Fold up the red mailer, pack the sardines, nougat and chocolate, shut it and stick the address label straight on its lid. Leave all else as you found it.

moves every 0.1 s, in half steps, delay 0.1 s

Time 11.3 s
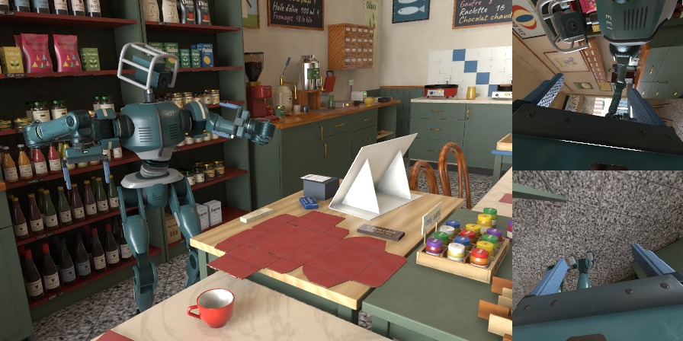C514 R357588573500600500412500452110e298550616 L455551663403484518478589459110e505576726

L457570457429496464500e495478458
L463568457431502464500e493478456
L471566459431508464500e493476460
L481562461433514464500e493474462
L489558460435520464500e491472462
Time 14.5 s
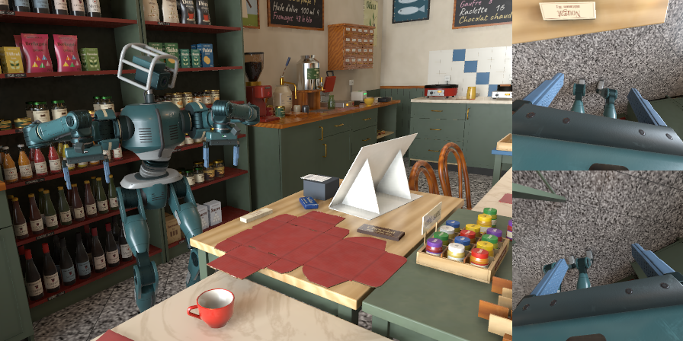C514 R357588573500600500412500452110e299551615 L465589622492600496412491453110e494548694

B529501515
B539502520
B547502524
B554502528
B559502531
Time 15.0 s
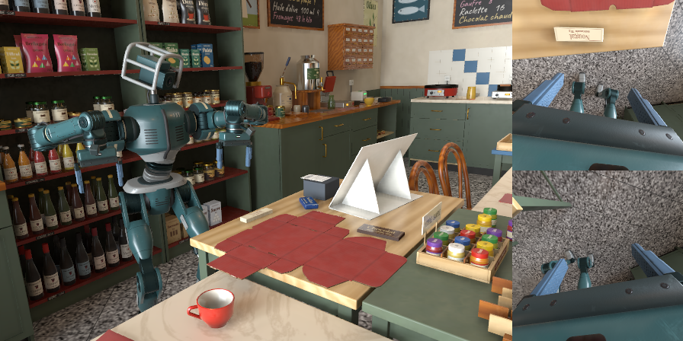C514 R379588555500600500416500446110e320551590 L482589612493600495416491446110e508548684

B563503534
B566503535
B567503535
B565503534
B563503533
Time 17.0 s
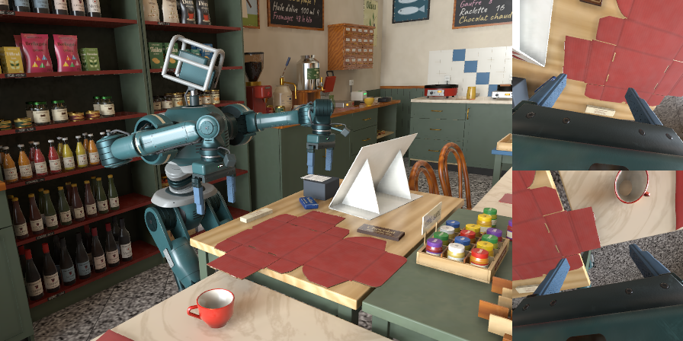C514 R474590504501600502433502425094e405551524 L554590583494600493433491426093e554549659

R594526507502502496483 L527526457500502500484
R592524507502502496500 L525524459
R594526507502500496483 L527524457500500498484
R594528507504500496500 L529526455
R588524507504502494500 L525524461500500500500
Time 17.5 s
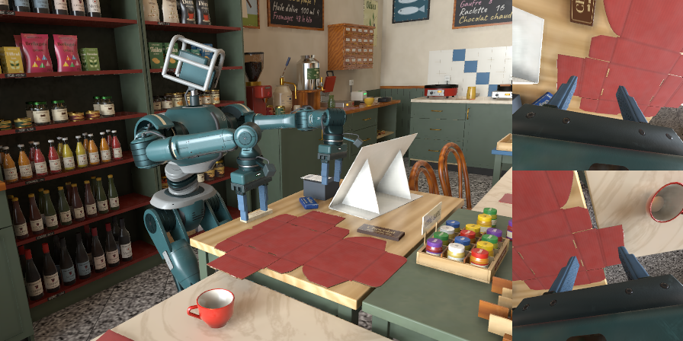C514 R500598506504600505433506426060e429553527 L562597571494600494433492426060e548552646

R554512504 L515514476
L504504492
R500500500
hold
hold
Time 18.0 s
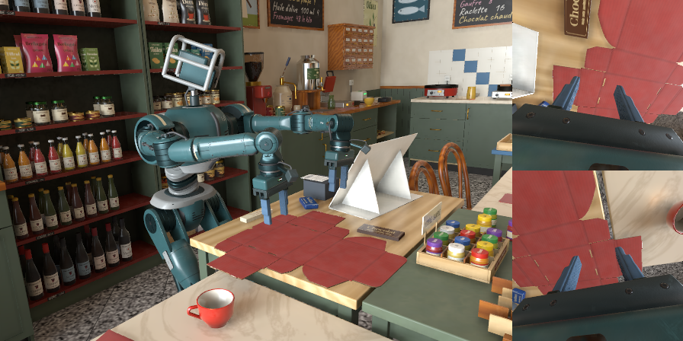C514 R509600507506600507432509427060e436554530 L565600567494600494433491427060e545552642

R500508498e498506500 L500508500e500510500
R498524500e500522500 L500524500e500524502
R500540500e500540500 L500540500e500540502
R500550500e500548500 L500550500e500548500
R500554500e500550500 L500556500e502552500
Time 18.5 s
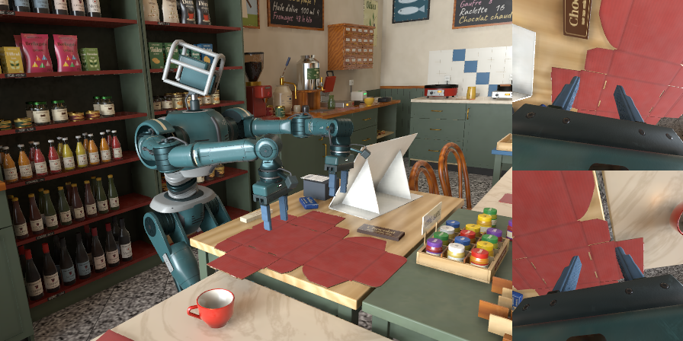C514 R509607507506600507432509427060e436561530 L565607567494600494433491427060e545560642

R500548500e500544500 L500548500e502544502
R500536500e500534500 L500536500e500534500
R500534500e500536500 L500536500e498534500
R500532500e502538500 L500532500e498538500
R500520500e500524502 L500518500e500526500
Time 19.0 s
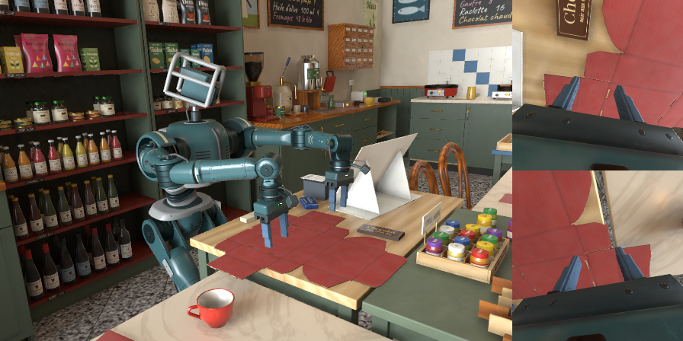C514 R509619507506600506432509427060e436573530 L565619567494600494433491427060e545571642

R500504500e502508500
hold
hold
hold
R500506500 L500506500
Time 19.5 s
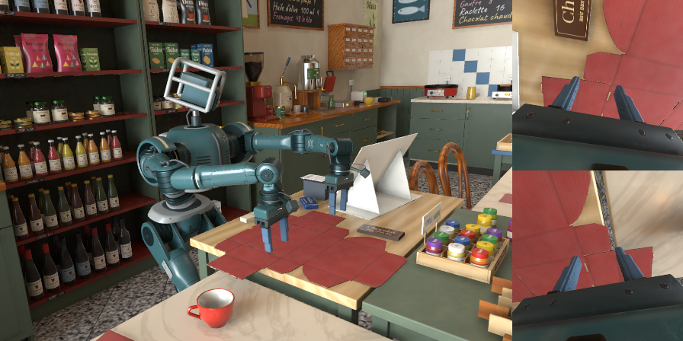C514 R509620507506600507432509427060e436574530 L565620567494600494433491427060e545572642

R502528498 L502528498
R504552496500498500500 L506552498
R504560496 L506558498
R502554498 L504552498
R500540498 L502542498
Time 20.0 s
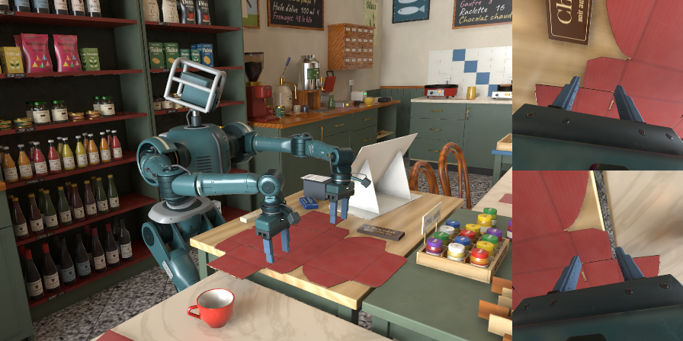C514 R510631506506600507433509426060e436579530 L566631567494600494433492426060e545578641

R500530498 L502530498
R502524500 L500522500
R500518500 L500518500
R500512500 L500516500
R500510500500500502500
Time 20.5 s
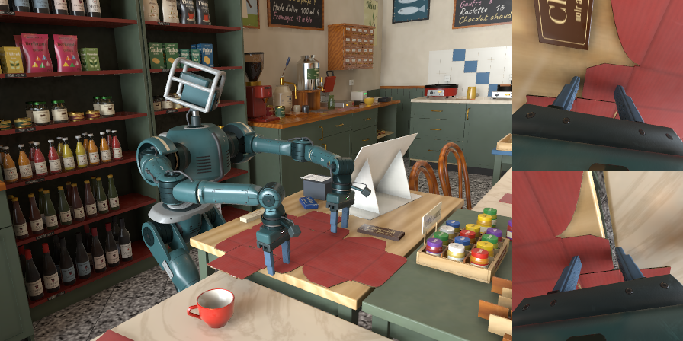C514 R510637506507600507433509426060e437581530 L566636567495600494433492427060e544580641

hold
hold
R502508502 L496510498
R504504504 L494506496
R506502508 L492504494
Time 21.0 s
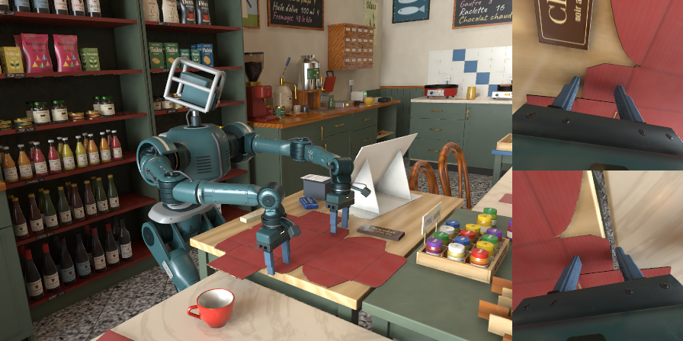C514 R510637506506600507433509426059e437581530 L566636567495600495433493427060e544580640

R508502508 L488502492
R508502508 L486500490
R506502506 L488502490
R504502506
R504500504498500502500 L492500492
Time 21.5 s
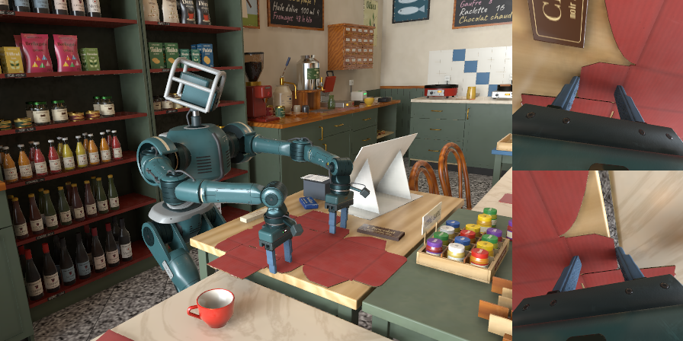C514 R511637508506600506433508427060e438581531 L565636566495600495433493426061e544580640

R504494504494500506500 L492494492504502496500
R506488506488500512500 L492488492510502488500
R508482508481498517500 L490482492516502484500
R510476510477498519500 L488480490521500481500
R514476512477500519500 L486478488523500479500
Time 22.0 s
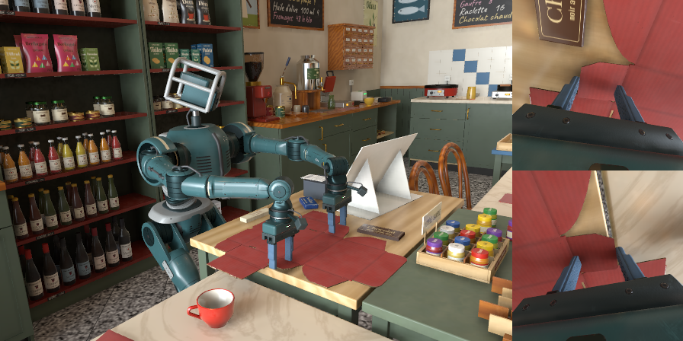C514 R512633508492599491433488427061e443577533 L564633565508599508433511427061e537576632

R514478514479500519500 L484478486521502481500
R512480512488498514500 L486480488512502488500
R506482506496498504493 L492482494504502496493
R498484498506500492500 L500486502494502508500
R492488492516500484500 L508488508484500516500
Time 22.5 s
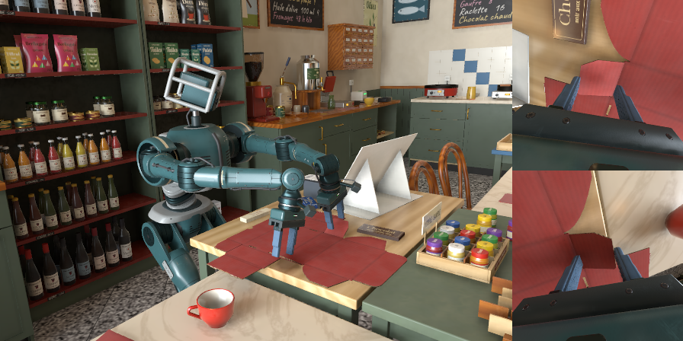C514 R513628509484597482435476428054e448574536 L563627564516597517434523429054e529574625

R484494484523500479500 L518494517475498521500
R483506481527500475500 L519502519473500525500
R484516484529500473500 L516512516473500527500
R490522488529500473500 L510520510471500527500
R496528496529500473500 L504528504471500527500
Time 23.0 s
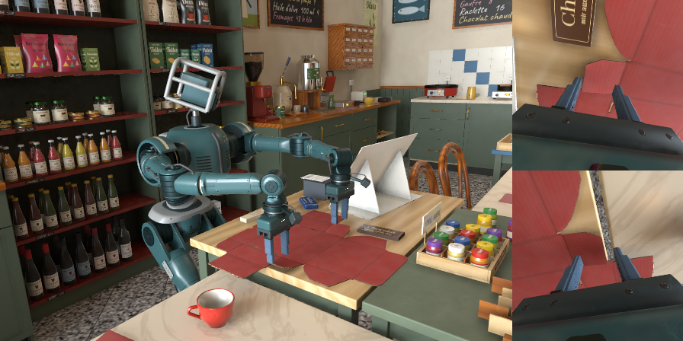C514 R509630505507599507433510426054e436578529 L567629568493599493432490427054e546577643

R502530502527500475496 L498530498473500525496
R510518510519500483500 L490518488479500519500
R516500516512500488495 L484498484488500512495
R516482516510500490500 L484480484490500508500
R517470519510500490495 L481470481490502510496
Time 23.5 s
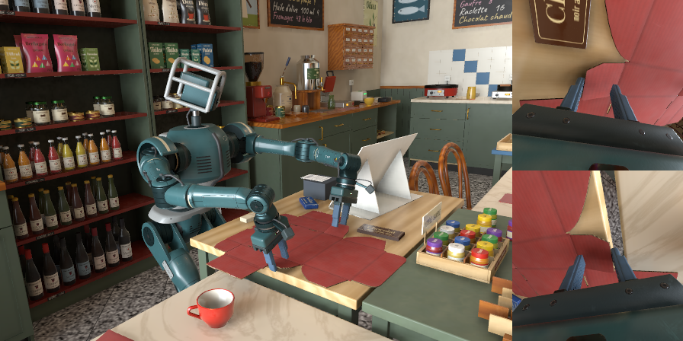C514 R511632507522594524436533431046e432583528 L565631565478594475436467430046e550582649

R521464523510498490500 L477466479490502512500
R523464525510498490500 L477464477490500510500
R529468531506500494500 L471468469494500506500
R535478537502500498495 L465478463498500502494
R539490541500500500500 L461490459
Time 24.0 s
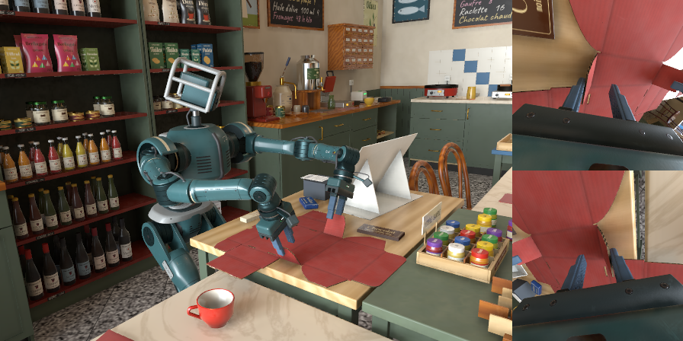C514 R518623515528591531439542433036e435581529 L557623558472591469438458433036e547580645

R541504541498500502500 L461504459502500498500
R537516539 L463516461
R531526535502500498500 L469526465500500500500
R523532525 L479532475498500502500
R516532514 L486532486
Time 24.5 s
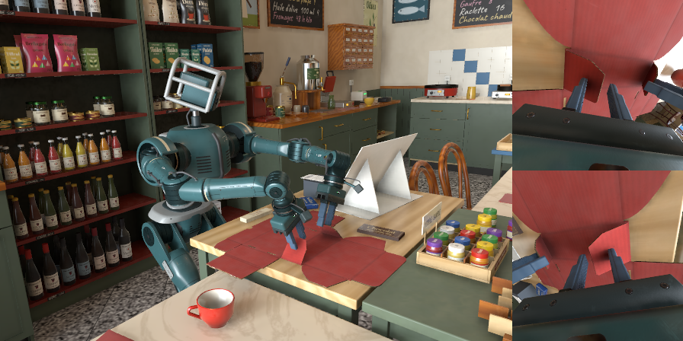C514 R527628525528591531439542433036e441583532 L548627548472591470438459433036e541581636

R508528506 L494528494498500502500
R502526502 L498524496
R500518500 L500516500
L500508500
hold
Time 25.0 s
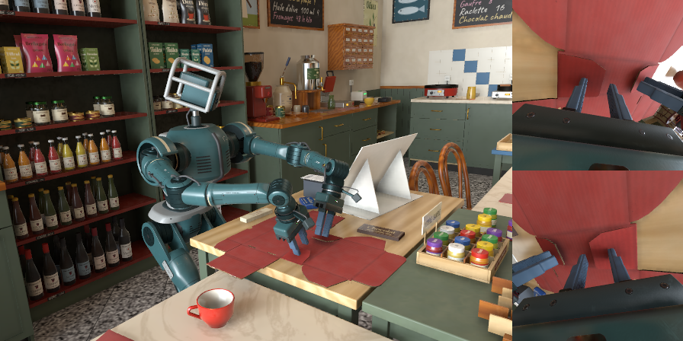C514 R528632526529591531439542433036e441585533 L547632547471590469438457434036e540584635

hold
R492484492498500504500 L508478506504498496500
R486458486494500506506 L514454514508500494506
R481436479492500508500 L519438521508500492500
R475434477490500510505 L521438525510500490507
R465442477488500512500 L521444537512500488500
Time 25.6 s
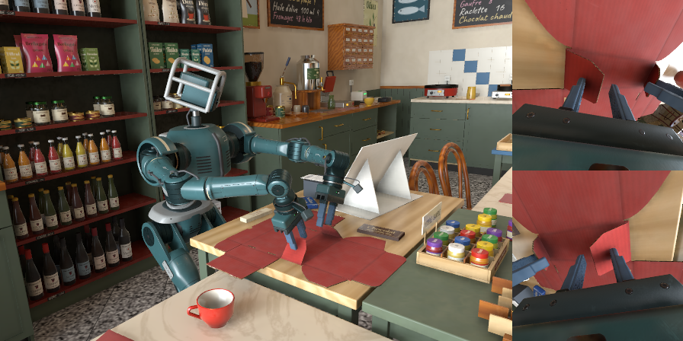C514 R525622523524594526437535431045e441578532 L551622550476593473437464431045e541576636

R451452480486500514507 L514452550514500486508
R428470494486500516500 L504470572516500484500
R410490505484500516507 L489490590516500484507
R403506517486500514500 L475506597516500486500
R403514529488500512500 L467514595514500488500
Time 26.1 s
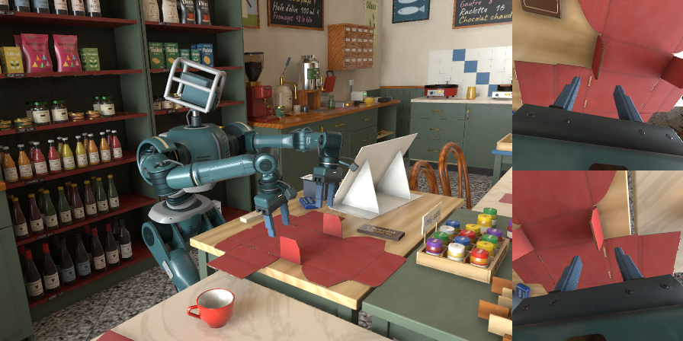C514 R506614520512599511434516427060e425574526 L551614569489599487433483428061e551571652

R409522539492500510500e416500485 L455522589510500492500
R417530547 L445528582
R420534558500500504500 L438532576502500500500
R424536562 L434534572
R424536562 L434536572
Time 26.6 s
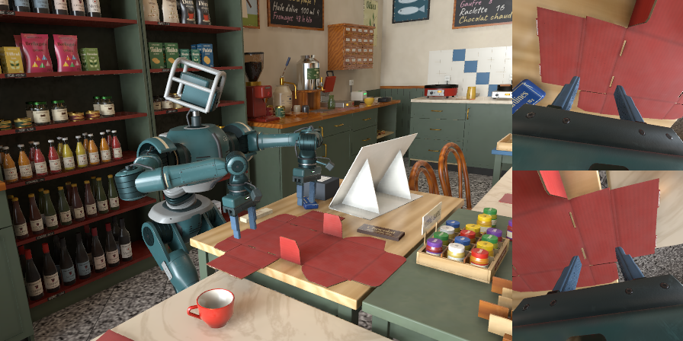C514 R482621533506600505433508426060e403576523 L537620592495600493433491427061e558574670

R428534558 L438534566e509508544
R457520537 L461522541e503506522
R486508514 L486508514e500504504
hold
hold
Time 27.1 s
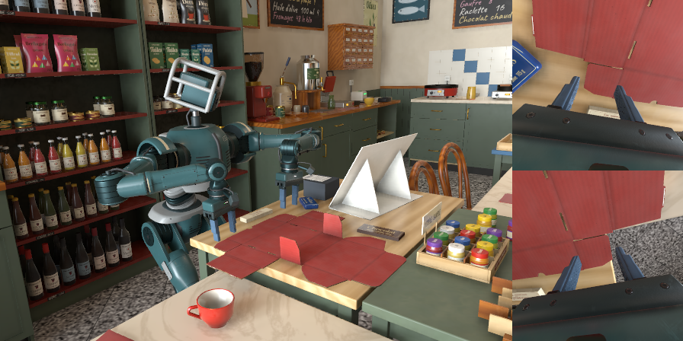C514 R470626542506600506433508426060e394578524 L527626603495600493433491427061e559576676

R496524506 L496524500
R492548508 L494548502500502500500
R494544506 L494546502
R498528502 L496528502
R498522500 L498520502
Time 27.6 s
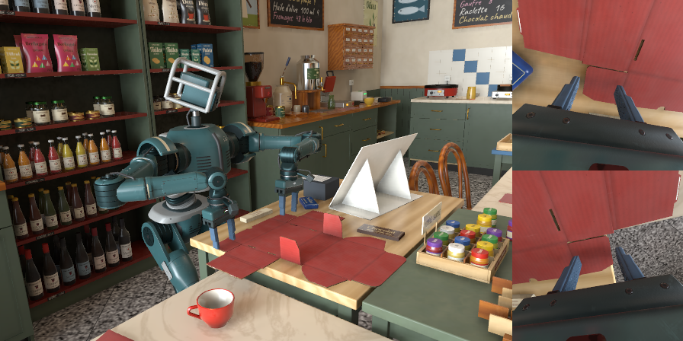C514 R469634543506600506433508426060e392581525 L526634603494600493432491427061e559580676

R500518500 L500518500
R500510500
hold
L500508500
L500508500500500502500
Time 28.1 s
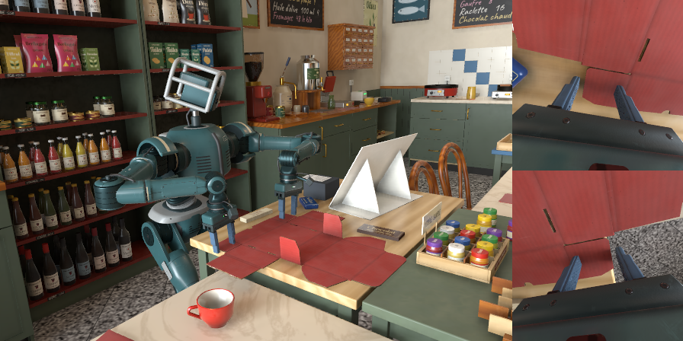C514 R469636543506600506433509426059e392581525 L525636604495600494432492427061e559581676

L500508498
R504504502 L498506496
R506504504 L496504494
R508502504 L492502492
R508502506 L490502490
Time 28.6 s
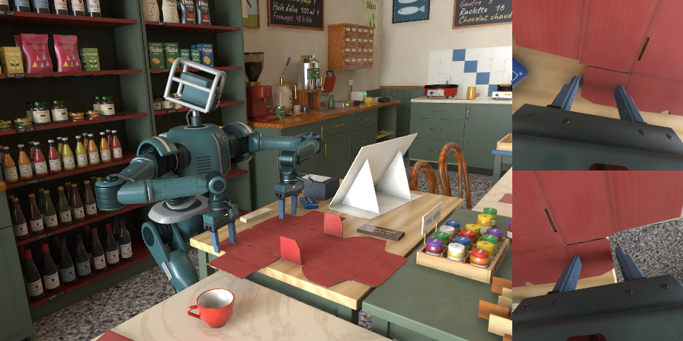C514 R470636544506600506433509426059e393582524 L525636603495600494432492427061e558581675

R508502506 L490502490
R506502506 L490502490
R504502504
L494500492498500502500
R504496504494500506500 L492494492504500496500
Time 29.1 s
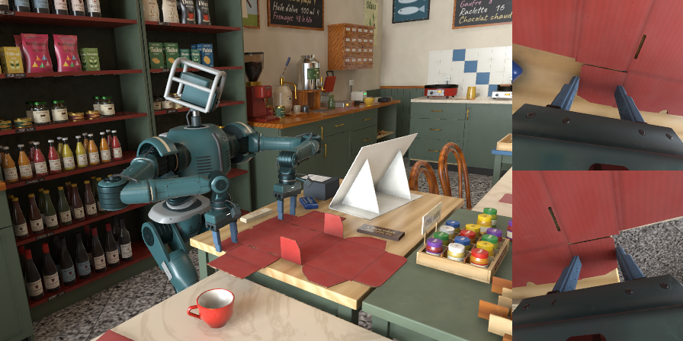C514 R471636545505600506433508426060e395582524 L524636602495600495432493427062e558581673

R504488506486500512500 L492486492510500488500
R508482508481500517500 L492480492516500484500
R510478510479500519500e566476496 L490478490519500483500
R512478512479498519500e570474498 L488478488521500481500
R514478514479498519500 L486478488519502481500
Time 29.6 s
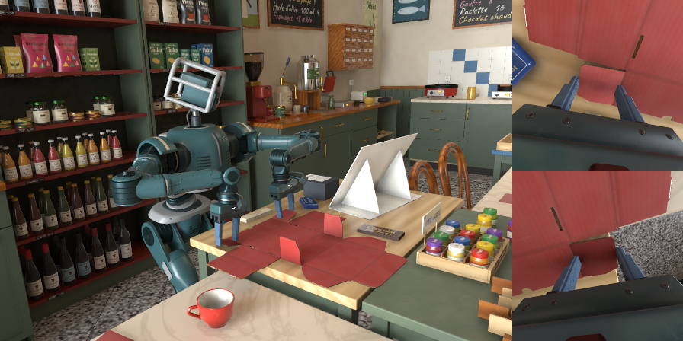C514 R471632545488598487433482428061e409577523 L523631601512598513434518427062e554574659

R512480510488500512500 L488480490512502488500e479468457
R506482506498500502495e514482502 L494484494504500498495e492472488
R498484498508498492500 L502486502492500508500
R490488490516498484500 L512488512482500515500
R484496484523500477500 L517494519477500521500
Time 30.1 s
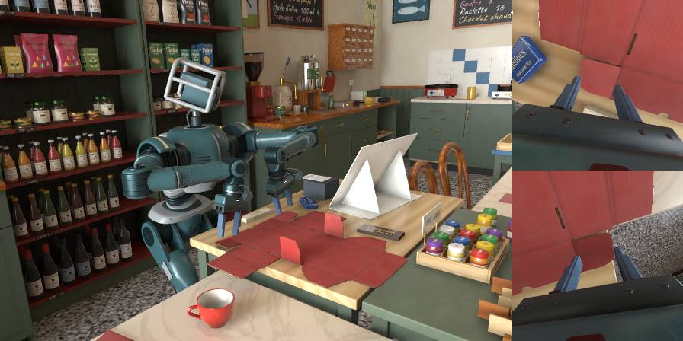C514 R471627545487598487434482427056e409574523 L523627601512598513433518428057e554570659

R483504481527500475494 L517504519473500525493
R484514484529500473500 L514514514469500527500
R490522488533500469500 L512520510467500529500
R494528494535500467500 L506526504467500533500
R500528500533500469495 L500530500467500533496
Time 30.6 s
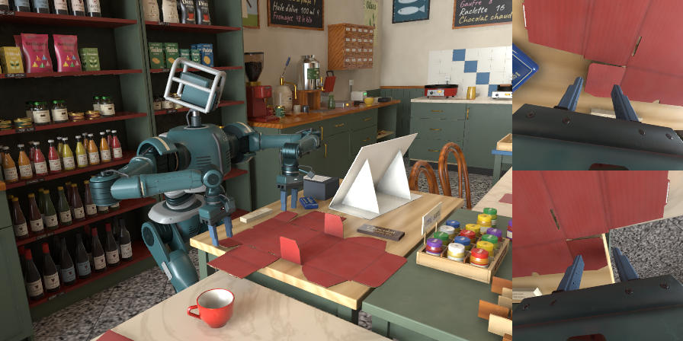C514 R468631542515598516434522428050e385580526 L527631605485598484434478428050e559580685

R510516508523500477500 L492516492475500523500
R516498516512500486496 L484496484486500514495
R515482518510500492500 L483482481492500508500
R515470518510500492500 L484470484492500508500
R517466519506500494500 L483466481494500506500
